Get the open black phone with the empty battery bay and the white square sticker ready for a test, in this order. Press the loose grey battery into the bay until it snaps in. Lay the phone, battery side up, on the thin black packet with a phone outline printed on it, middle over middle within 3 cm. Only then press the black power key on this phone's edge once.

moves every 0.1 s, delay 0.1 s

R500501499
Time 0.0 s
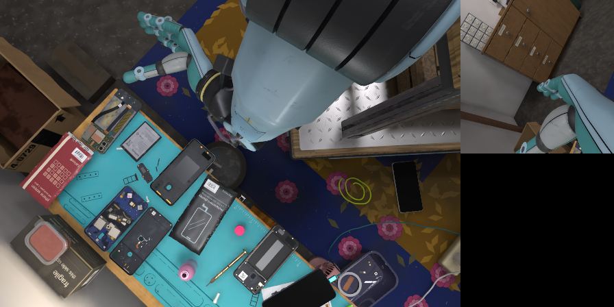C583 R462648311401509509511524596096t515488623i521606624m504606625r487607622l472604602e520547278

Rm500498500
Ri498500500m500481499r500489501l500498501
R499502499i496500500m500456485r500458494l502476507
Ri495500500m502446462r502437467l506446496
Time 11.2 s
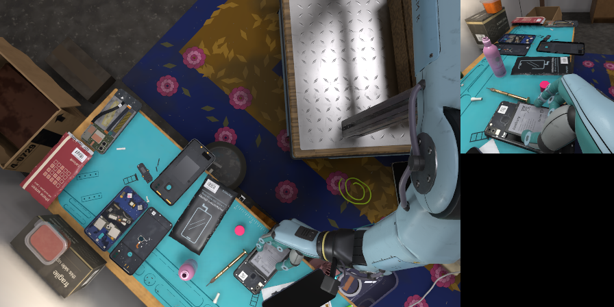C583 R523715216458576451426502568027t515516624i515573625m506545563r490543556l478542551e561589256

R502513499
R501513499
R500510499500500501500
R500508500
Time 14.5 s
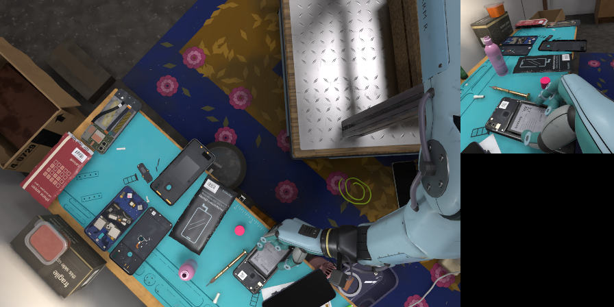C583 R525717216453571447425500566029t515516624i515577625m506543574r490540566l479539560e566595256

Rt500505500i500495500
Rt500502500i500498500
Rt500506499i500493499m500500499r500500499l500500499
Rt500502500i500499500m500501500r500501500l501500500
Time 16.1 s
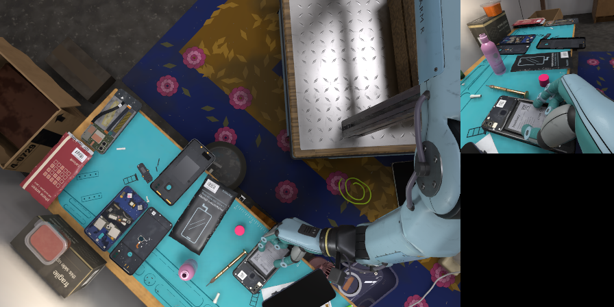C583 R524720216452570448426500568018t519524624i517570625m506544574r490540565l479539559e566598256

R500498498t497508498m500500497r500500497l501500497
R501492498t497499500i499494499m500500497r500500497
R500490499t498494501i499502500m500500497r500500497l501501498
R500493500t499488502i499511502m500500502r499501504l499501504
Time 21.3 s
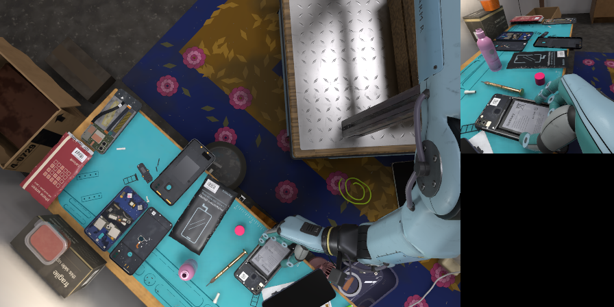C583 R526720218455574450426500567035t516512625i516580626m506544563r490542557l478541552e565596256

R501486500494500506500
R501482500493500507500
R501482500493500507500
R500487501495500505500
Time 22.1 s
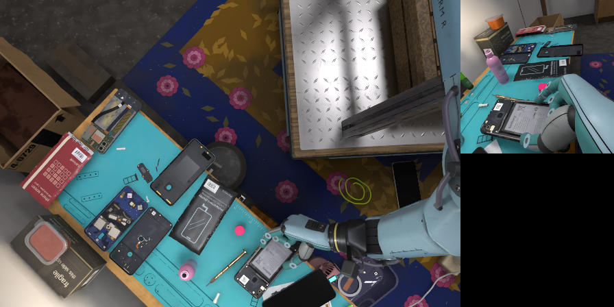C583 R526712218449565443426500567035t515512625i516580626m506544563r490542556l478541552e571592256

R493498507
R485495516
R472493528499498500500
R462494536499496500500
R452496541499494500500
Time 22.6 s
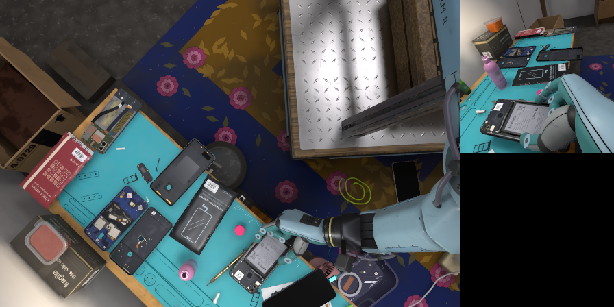C583 R522711222449564443425500567035t515512625i516580626m506544563r490542556l478541552e570589256

R448498541498493500500e480492501
R446501541498493500500e475499500
R446504538498493500500
R452510531499495500500
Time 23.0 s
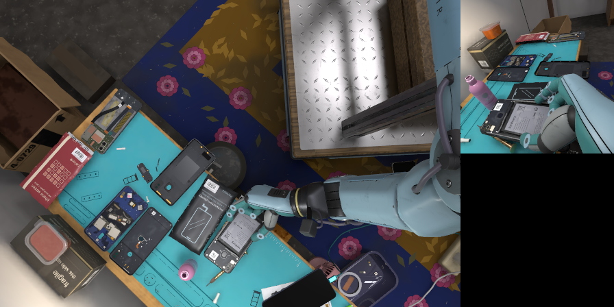C583 R505709235454563438421501561035t515512625i516580626m506544563r490542556l478541552e564586256

R459519524500496500500
R469521515
R476521510502499499500
R485515504503500498500
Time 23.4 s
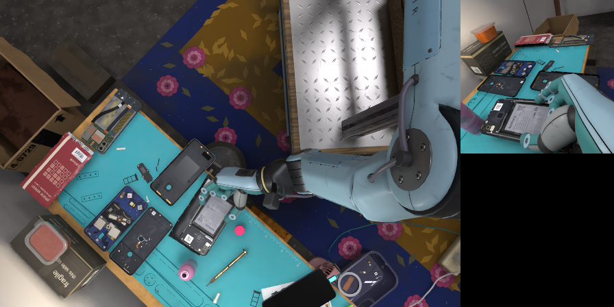C583 R491714243457562435417502556035t515512625i516580626m506544563r490542556l478541552e556592256

R493510502504500497500
R498506500504500497500
R499504499505500497500
R499504499505500497500
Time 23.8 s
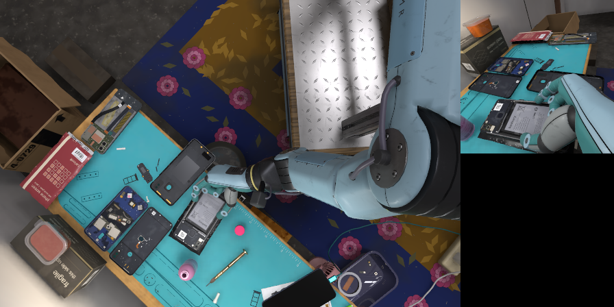C583 R487717244459565437417502556035t515512625i516580626m506544563r490542556l478541552e553594257

R500503499505500497500
R500504499504500497500
R500504499504500497500
hold
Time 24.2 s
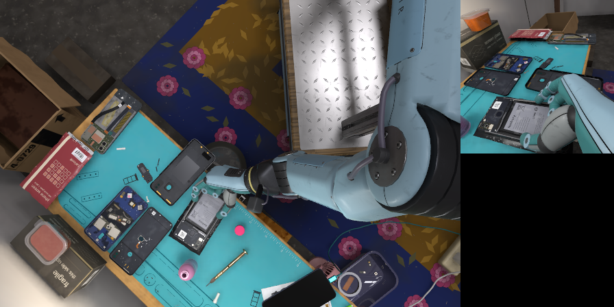C583 R487718244461571441417502556035t515512625i516580626m506544563r490542556l478541552e552592257

hold
hold
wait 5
R499502500t501513499i501486498m500500501r499501500
Rt500502501i499498501m500499505r500499502l500500502
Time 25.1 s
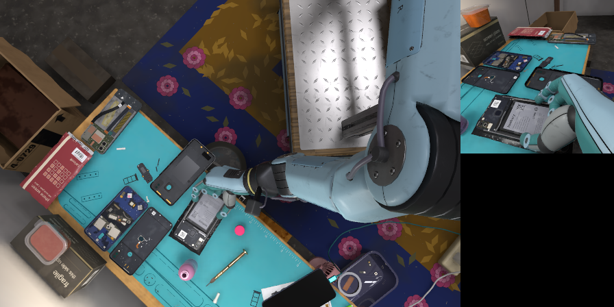C583 R487719244462573442417502556035t515512625i516580626m506544563r490542556l478541552e551592257

Rt500489500i499512500m500501507r500498506l500499504
Rt500484500i499518500m500501508r500498508l501498507
R500503500t500484499i499519498m500500506l501499505
Rt500493499i500508499m500499504r500501503l501499504
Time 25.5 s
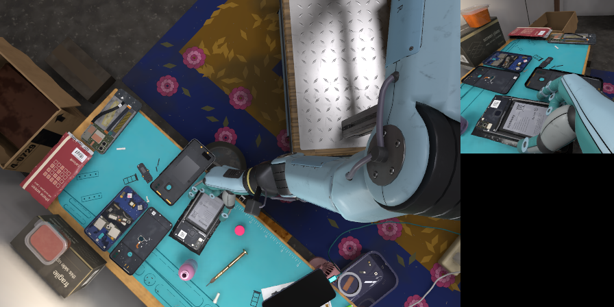C583 R487719244462573442417502556055t515499625i515595626m506545571r490540564l479539557e551592257

Ri500501500r500500502
Rl500500501
R498501496502500499500
R495501491504499498500
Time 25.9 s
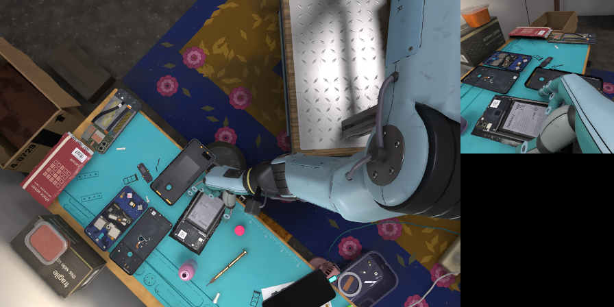C583 R487719244462573443417502556060t515496624i515598626m506544574r490540566l479539560e551592257

R490500484506497497500
R488501480507496496500
R487503479507497497500
R490506484505498498500
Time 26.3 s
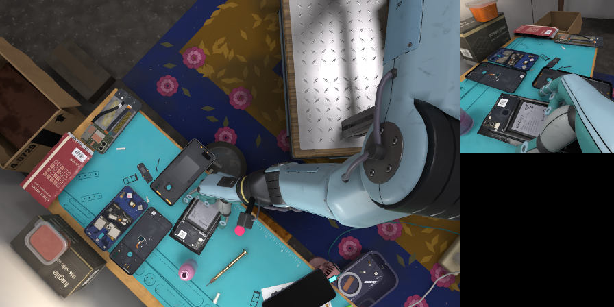C583 R484719239466577446416501554060t515496624i515598626m506544574r490540566l479539560e550591257

R494508489
R497506495501499499500
hold
R499502499
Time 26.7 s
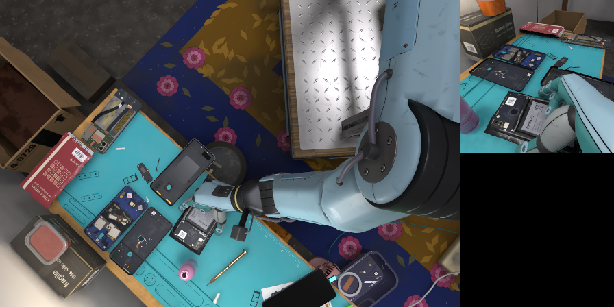C583 R482721236468580449415500553060t515496624i515598626m506544574r490540566l479539560e549592257

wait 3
Rt500502500
Rt500506500i500496499
Ri500493500
Rt500505500i500491500
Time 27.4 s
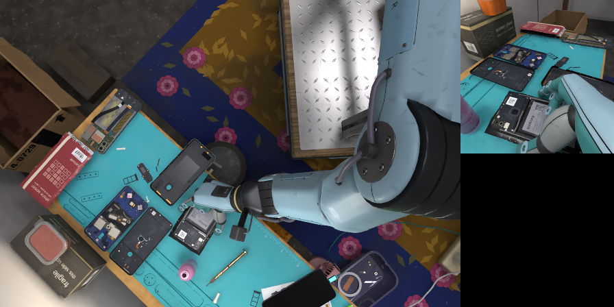C583 R482721236468580448415500553056t515499624i515596626m506544574r490540566l479539560e549592257

Ri500499500
Rt500506500i500495500r500500499l500500499
Rt500511501i500491501m500500497r500500497l500500497
Rt500511501i501490501l501500497
Rt500513500i501487500m500500497r500500497
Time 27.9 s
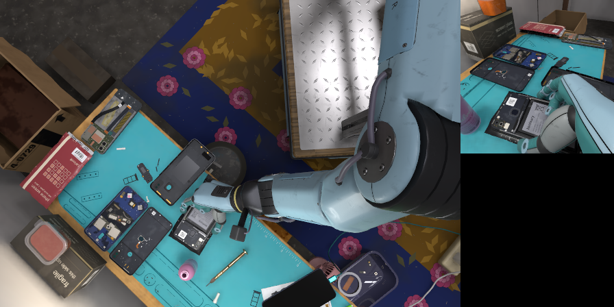C583 R482721236468580448415500553048t516504624i515591626m506544573r490540565l478539559e549592257

Rt499513500i500486500m500500497r500500497l501501497
Ri500486500m500500497r500500497
Rm500500497r500500497l500500498
Rt500513499m500500497r500501497l500500498
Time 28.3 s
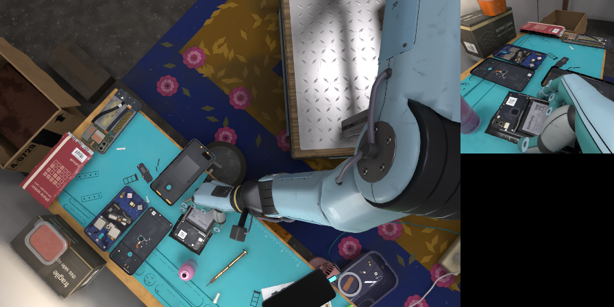C583 R482721236468580448415500553047t516505625i515590626m506544569r490540561l479540555e549592257

hold
Rm500500497r500501498l500501498
Rt500507500i500493500m500500499l500500499
R500501500t500500501i500500501m500500501r500499501l500500501
R500498500t500499500i500501500m500500502
R500493500
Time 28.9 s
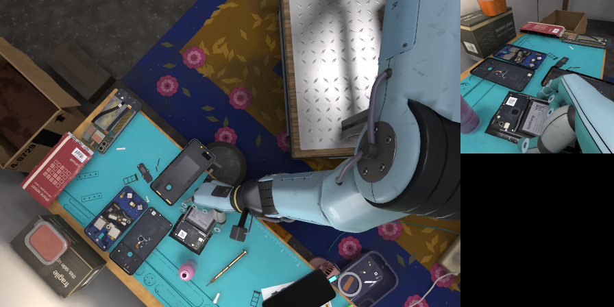C583 R482721236468580449415500553048t516504624i515591626m506544565r490541558l478540552e549592257

R502484503499500501500t500499500i500500499
R506473509498500502500i500501500
R514464521495500503500t500494500i500505500m500500503r500500502l501499502
R522461533493500505500t500493500i500507500m500500505l501498503
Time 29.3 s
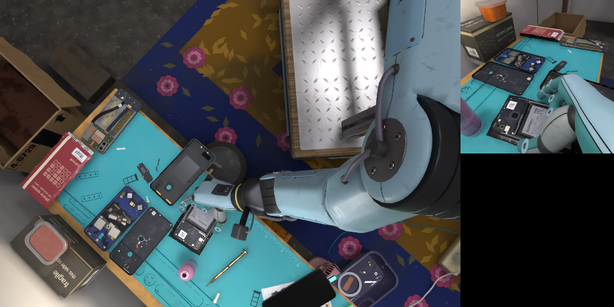C583 R483717236468579448415500553050t516503624i515591625m506544567r490540559l478540554e550587257

R528461542490500506500m500500505r500501504
R531462546489500507500i500502500m500500504l500500502e516475502
R529466543490500506500r500501503l500500502
R524472535491500505500r500500502
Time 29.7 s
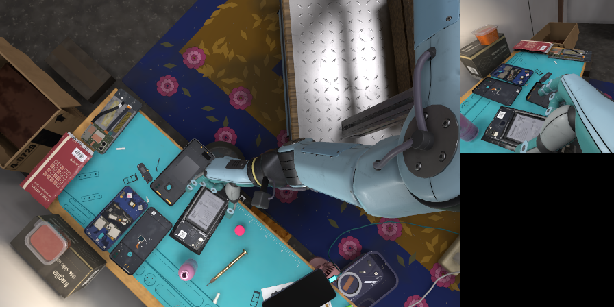C583 R490702249463571441415500553060t516496624i515599625m506544573r490540563l479538557e555577258

R516481524494500504500m500500501r500500502l500500502
R509490513
R504497505
hold
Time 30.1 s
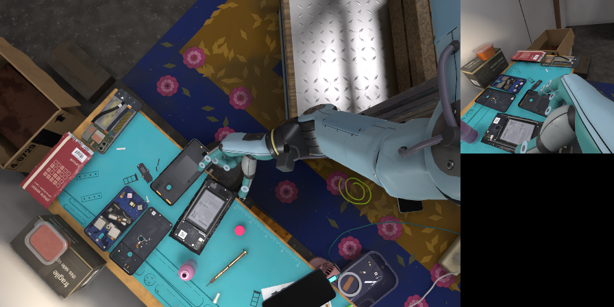C583 R497694259460565435415500552060t516496624i515599625m506544574r491541565l479538559e558573258

hold
hold
hold
hold
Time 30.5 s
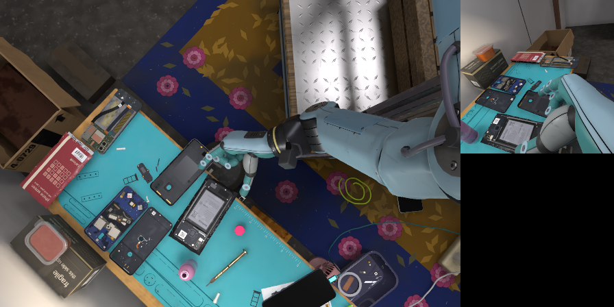C583 R497694259460564435415500553060t516496624i515599625m506544574r491541566l479539559e559573258

hold
hold
hold
hold
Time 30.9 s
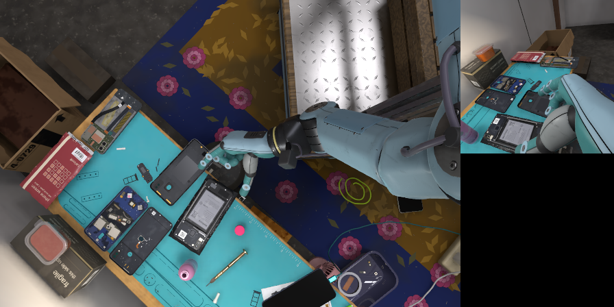C583 R497694259460564435415500553060t516496624i515599625m506544574r490541566l479539559e559573258

done
